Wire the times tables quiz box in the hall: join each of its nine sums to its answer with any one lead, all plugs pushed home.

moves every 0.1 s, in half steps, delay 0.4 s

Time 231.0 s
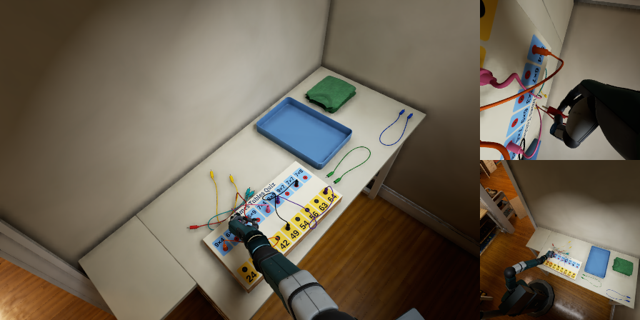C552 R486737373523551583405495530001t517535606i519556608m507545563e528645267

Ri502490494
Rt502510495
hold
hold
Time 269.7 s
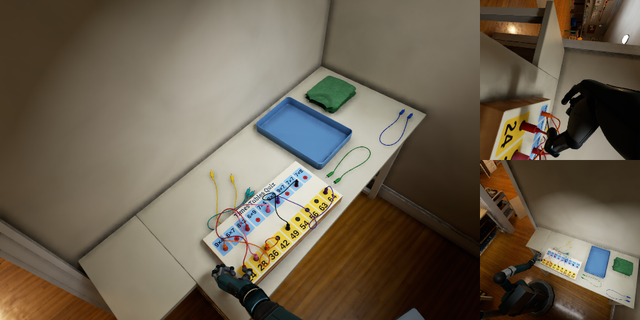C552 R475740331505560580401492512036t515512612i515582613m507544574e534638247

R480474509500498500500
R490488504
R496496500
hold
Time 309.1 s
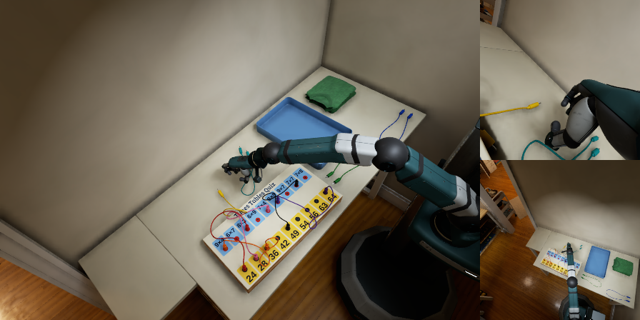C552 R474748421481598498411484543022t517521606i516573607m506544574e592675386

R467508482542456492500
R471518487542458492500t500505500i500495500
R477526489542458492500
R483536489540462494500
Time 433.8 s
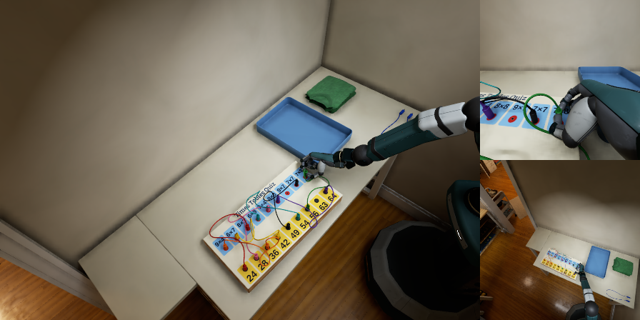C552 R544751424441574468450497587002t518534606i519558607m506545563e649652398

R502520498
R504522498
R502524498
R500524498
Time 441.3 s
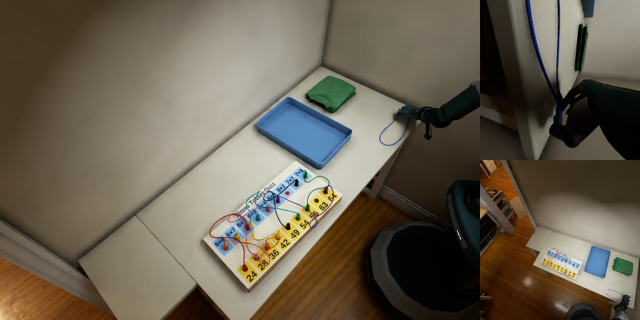C552 R678764513544567560419500559001t518535606i519558607m506543572e687648425

hold
R500498498m500500497
R496486498500500500500
R488472491500498500500
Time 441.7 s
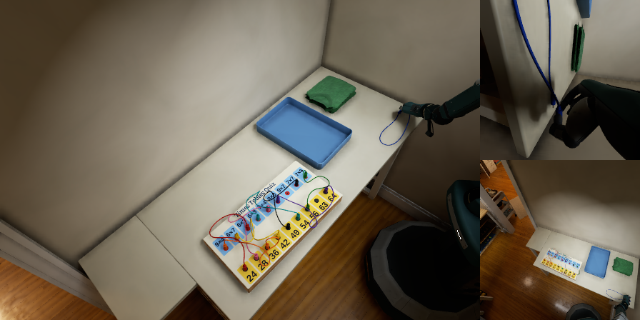C552 R678760513544567560419500558002t518534606i519558607m506543568e688647422

R467458474500492500500m500501498
R446450457500486500500
R427456442500482502500t500510495i501492496m500501499
R415470434498480504500t501512494i502490495m500501500
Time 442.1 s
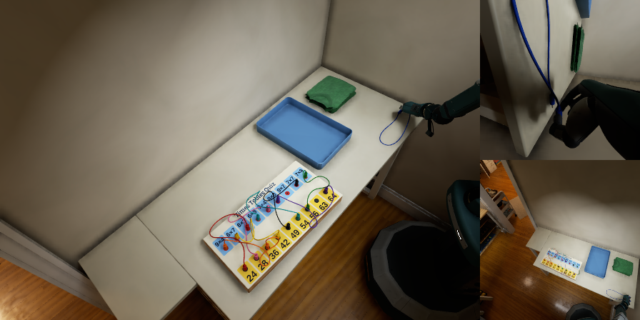C552 R678759513543567560419500558002t518534606i519558608m506543564e688646421

R407480433496480508500t501513493i502489494
R403484437496480510500t502515491i503487492
R397488443493480512500t502516490i502485490
R393492445493480512500t503518489i504484490
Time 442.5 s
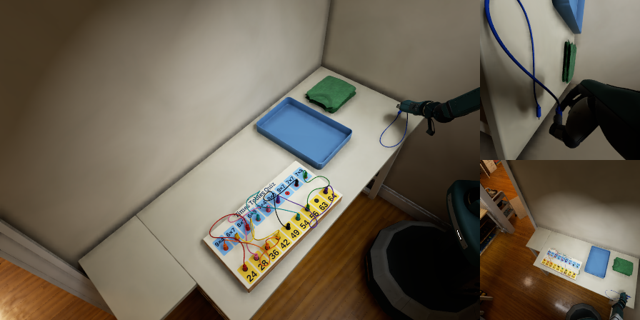C552 R667750505537567564414500551002t518534606i519558608m506544563e688641408

R397492441493480512500
R401492431491482512500t502518489
R405492427489484513500
R409490428487486515500
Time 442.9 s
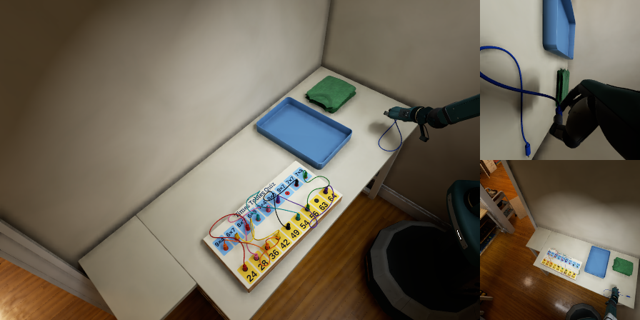C552 R647746492523571567407495538002t517534606i518558608m506545563e687639399

R414486426483490517500
R420484424479494519500
R426484422475498523500
R430482422471502525500
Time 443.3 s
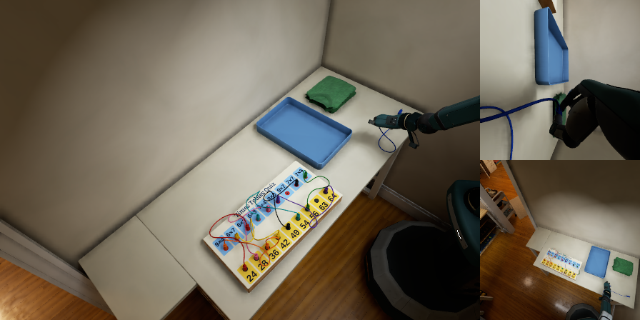C552 R626744479508576564404489525002t517535607i518558608m506545563e685638395

R429480430469504525500
R423480436467506522500
R421482440465508522500
R423482442465510522500
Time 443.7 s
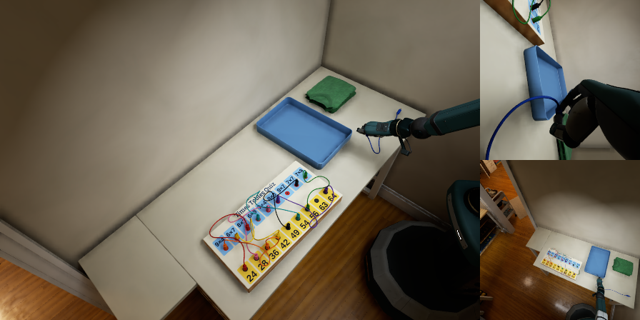C552 R609741463494585553405479523002t517535606i518558608m506545563e686638390

R427480442463510520500
R431480443463512518500
R439482441461514518500
R443482441461514518500
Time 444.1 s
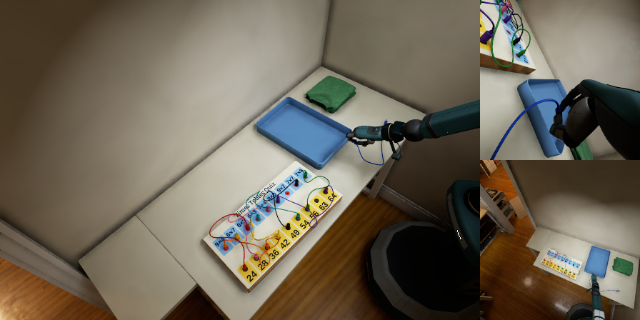C552 R593737449481593532411470534002t517535606i518558608m506545563e685638389

R447480441461516518500
R449482439459516516500
R451484440459516514500
R451484440461516514500
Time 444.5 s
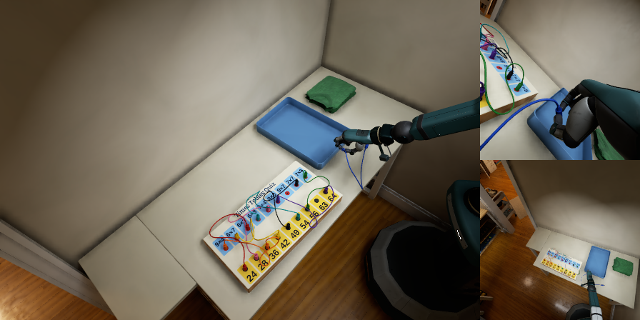C552 R578733437469595508420470551002t517535606i518558608m506545563e681638389

R453486434461514512500
R455490430463510510500
R460498424470506507500
R466504422476502505500
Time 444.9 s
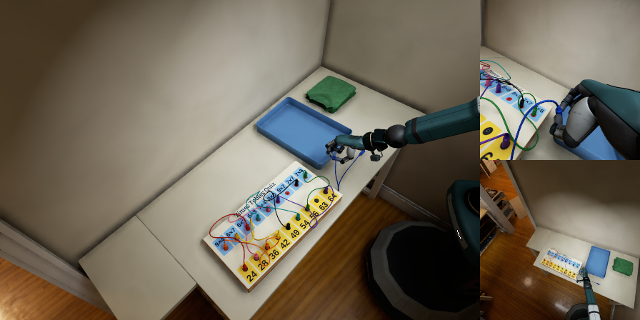C552 R566729424458589485430478568002t517535606i518558608m506545563e678639389

R475520431482498505500
R483534445488498503500
R490546465492498502500t502517490i503485491
R495554484t501513493i502489493m500500499
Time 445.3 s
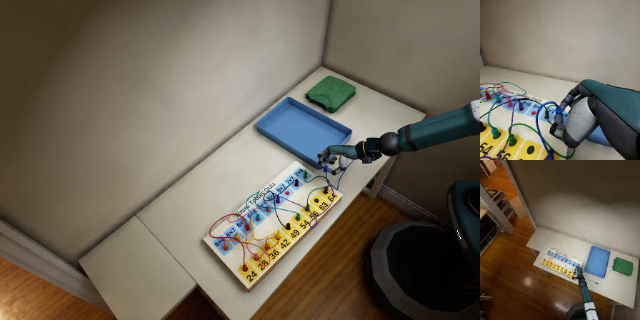C552 R556727409450580466437493578002t517535606i518558608m506545563e674640388

R498556494t501508496i502492496
R500552498
R500538500
R500524500
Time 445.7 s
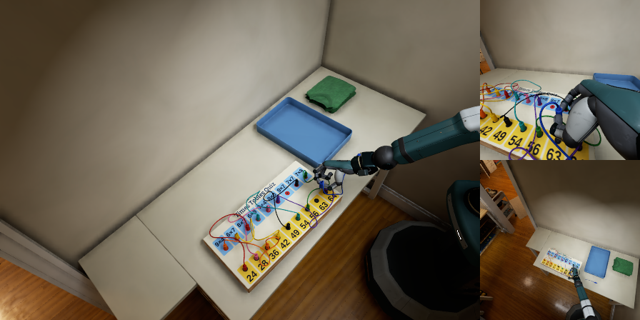C552 R552733397448575458437500578002t517535606i518558608m506545563e667641387

hold
hold
R500500502
hold
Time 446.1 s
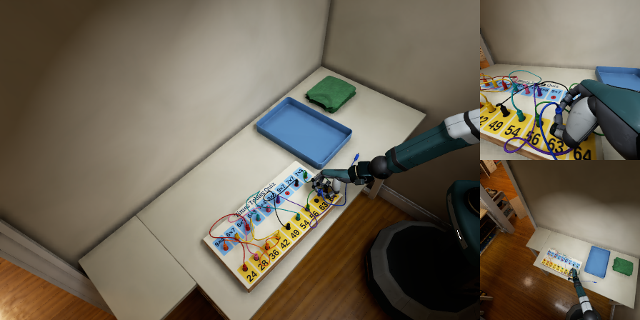C552 R552744396448574458437500577002t517535606i519558608m506545562e660644388

hold
hold
R500512502
R498522504500500502500
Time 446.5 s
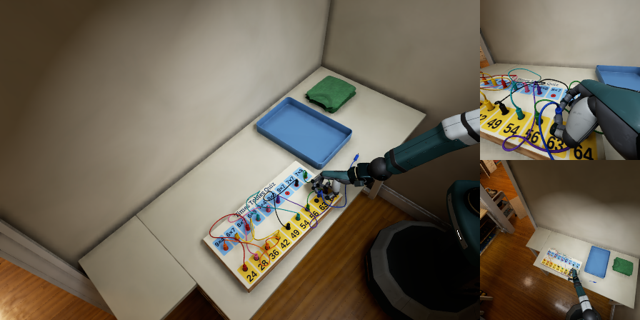C552 R552745396448574458437500577002t517535606i519558608m506545562e659645388

R498524502
R498518502
R500516500
R500514500
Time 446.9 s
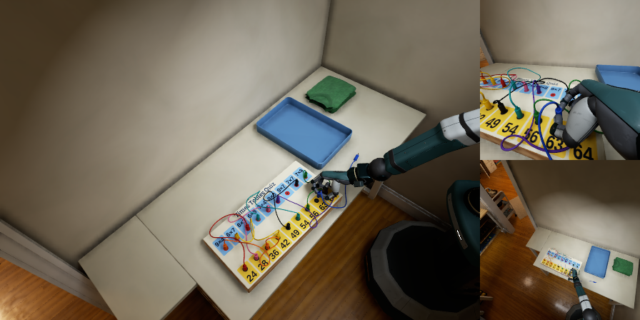C552 R552747397448574458437500577002t517535606i519558608m506545562e658645389

R500508500
R500504502
hold
R500502500
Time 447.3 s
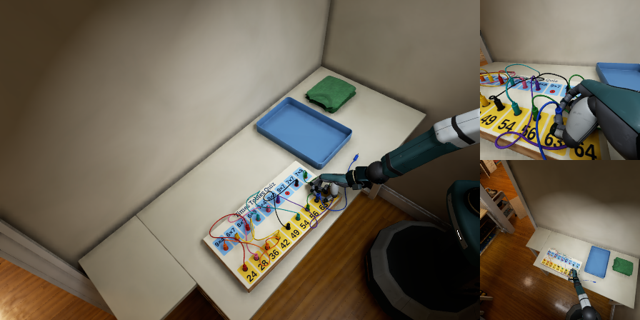C552 R551751397447574458437499577002t517535606i519558608m506545562e655647389

R500502500
hold
Rt502511494i501490494m500500501
R500502500t502514493i502487493
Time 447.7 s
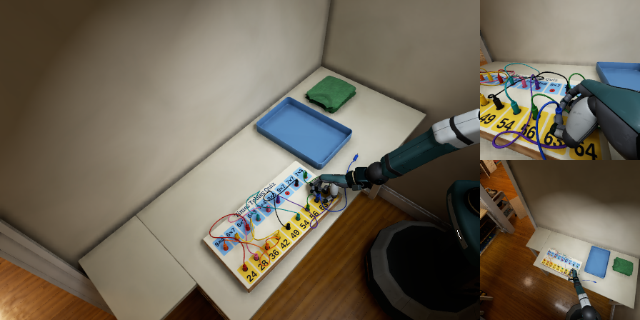C552 R551752397447574458437499578002t517535606i519558608m506545562e654647389

R500504500t502516491i502486491
R500506500t502517490i503484490
R502512500t503519489i504483489
R502518500
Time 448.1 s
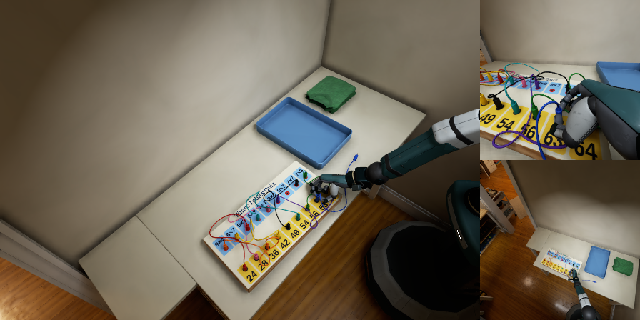C552 R551752397447574458437499577002t517535606i519558608m506545562e654647389

R502522498
R504522498
R502524498
R502526498
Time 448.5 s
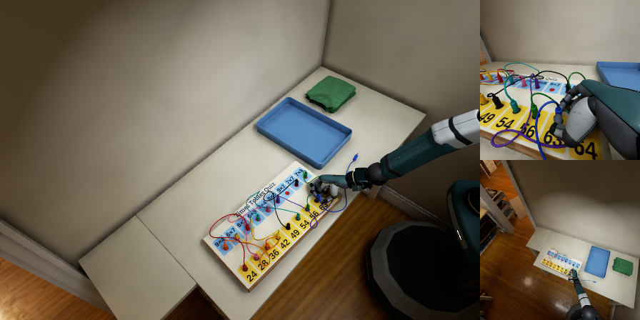C552 R551753397447574458437499578002t518535607i519558608m506545563e653648389

R502520498
R502520498
hold
hold
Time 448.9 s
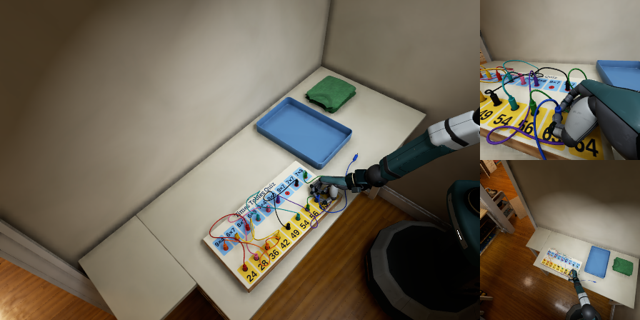C552 R551756397447574458437498578002t520534607i518558607m506545563e651649390

R502510498500500498500
R500500500t498513493i502489494m500499502
R500498500t497501498i500501498m500499506
R500496500t496494500i499510500m500499510
R500486500t496490501i498512500
R500476502t497491499i498511501
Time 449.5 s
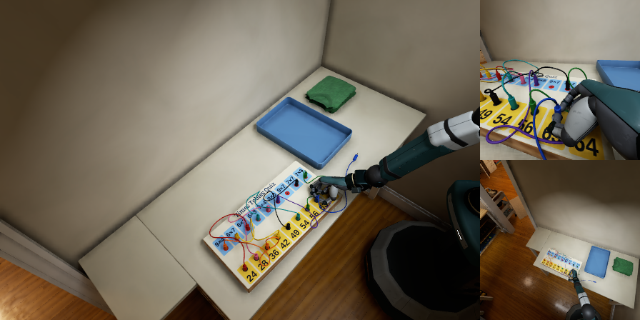C552 R551756397447574458437498577002t521535606i518558607m506545563e651649390

R500458504t499494500i499504500m500500502
R500438508502500498500t500498500
R503422518506498492500m500500501
R507414528511496487500
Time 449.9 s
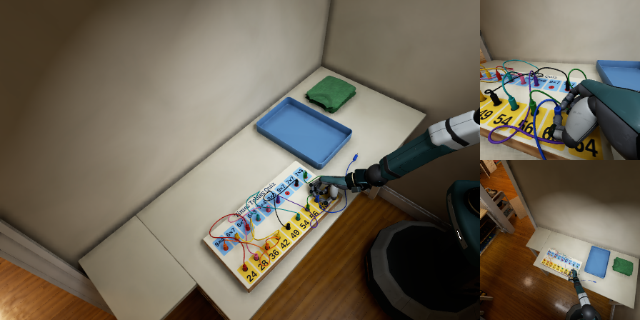C552 R552754397447574458437499578009t518530606i518565607m506544572e652648390

R512408533519490485500
R520410533527484483500
R540440548533480482500
R559480565535480482500
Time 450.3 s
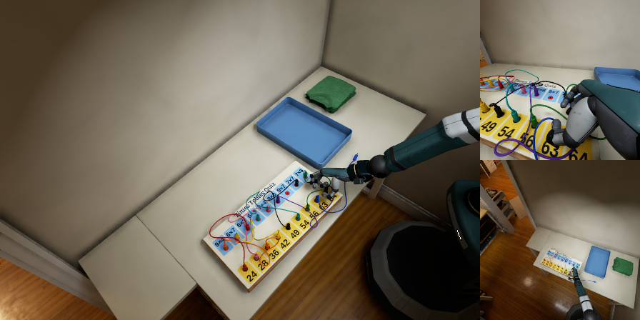C552 R552742399449576460437499577017t517525606i517569607m506544574e662644389

R570512576533484482500
R576532580529488481500
R576542582527492483500
R576548584525492483500
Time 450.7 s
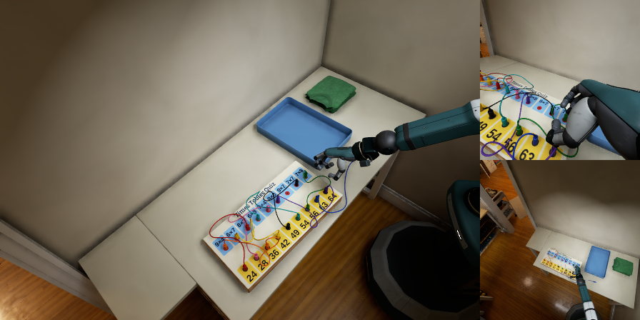C552 R558725408463588470428493569017t517525607i517569607m506544574e675639388

R576552584523494481500
R576556582521494479500t500502500i500499500
R574560580523490479500t500504499i500497499m500500499
R570566576523488477500t500503500i500497500m500500501
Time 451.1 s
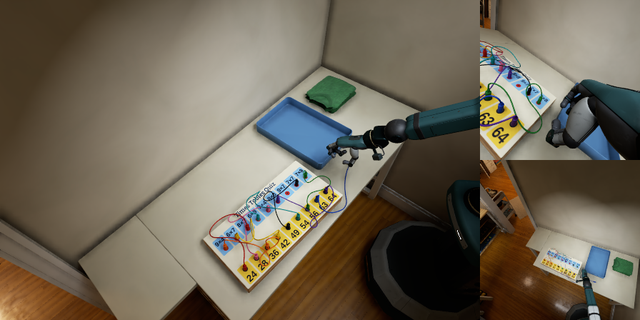C552 R574731425478597488421489560017t517525607i517569607m506544574e681638388

R559572567521484477500t501504499i501496499m500500499
R547572554519480477500t500499500i500500501m500500501
R530558534515482483500t500502499i500497499m500500499
R515540517508488490500t500498501i500501501m500500501
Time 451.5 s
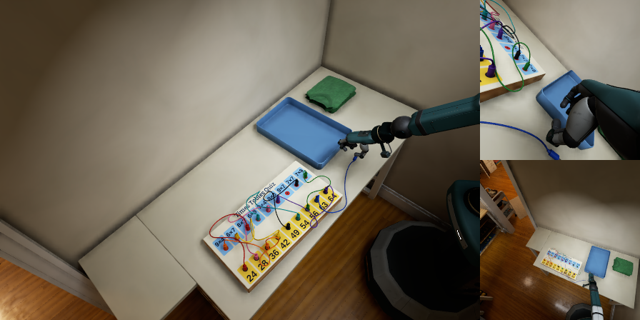C552 R591743442492600504415491553015t517526606i517568607m506544574e681638391

R508522508504494496500
Rt500499501
R502500500500500500500
hold
